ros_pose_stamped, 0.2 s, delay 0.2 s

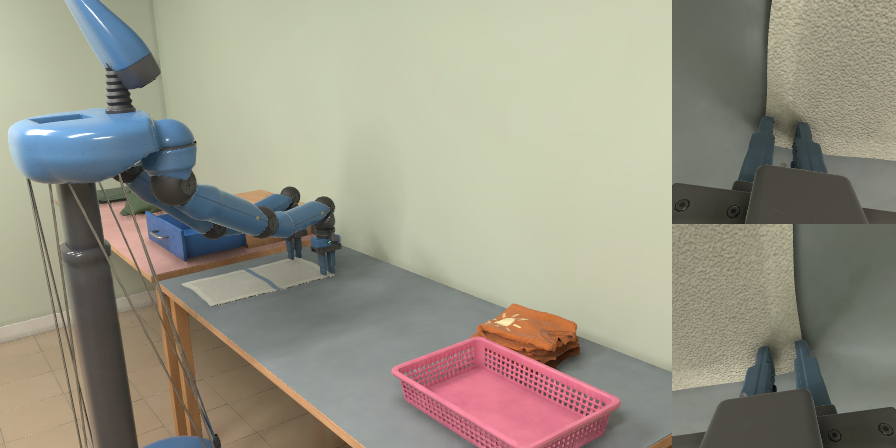R 662 35 18, -1 0 -100, 100 0 -1, 22. L 662 266 19, 0 -1 -100, -100 -1 0, 21. Base. Camera -452 -1856 759, 51 82 -25, 84 -54 -6
right_pose: {position: {x: 0.6622, y: 0.0350, z: 0.0180}, orientation: {x: -0.707, y: -0.707, z: 0.002, w: 0.003}}
right_gripper: {position: 0.0218}
left_pose: {position: {x: 0.6620, y: 0.2662, z: 0.0191}, orientation: {x: 0.709, y: -0.705, z: 0.002, w: 0.002}}
left_gripper: {position: 0.0208}
base: {forward: 0.0000, left: 0.0000, turn_left: 0.000}

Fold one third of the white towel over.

right_pose: {position: {x: 0.6617, y: 0.0352, z: 0.0115}, orientation: {x: -0.707, y: -0.707, z: 0.002, w: 0.003}}
left_pose: {position: {x: 0.6623, y: 0.2662, z: 0.0122}, orientation: {x: 0.709, y: -0.705, z: 0.002, w: 0.002}}
base: {forward: 0.0000, left: -0.0001, turn_left: 0.000}
